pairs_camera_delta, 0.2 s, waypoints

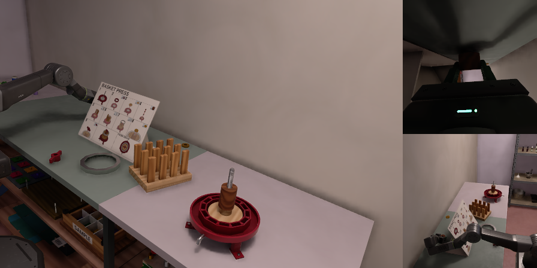R -380 -53 1635, 55 79 -28, 66 -21 72, 49. Base. Camera 643, 11 -92 -38

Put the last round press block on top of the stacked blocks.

position x=+4 y=-38 z=-15 rotation rx=+0.0 ry=+0.0 rz=+0.0 grip=-10 | base forward=+0 left=+0 turn_left=+0.0
